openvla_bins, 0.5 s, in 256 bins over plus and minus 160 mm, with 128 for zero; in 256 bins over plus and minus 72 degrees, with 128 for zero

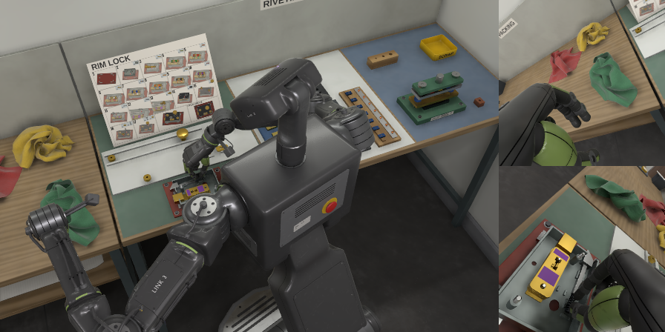R -167 30 1700, 2 64 77, -93 29 -22, 0, tips 15 38 124, 16 56 126, 6 44 75, -10 40 66, -22 39 59. L -457 170 1271, 3 64 77, 60 60 -53, 36, tips 15 -21 125, 24 -72 126, 6 -72 126, -10 -40 66, -22 -39 60. Base. Camera 2169, -2 -65 -76

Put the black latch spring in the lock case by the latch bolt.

130 127 129 128 128 128 0 128 128 128 128 128 128 128 128 128 128 128 128 128 128 128 128 128 128 128 128 128 97 128 128 128 128 128 128 128 128 128 128 128 128 128 128 128 128 128 128
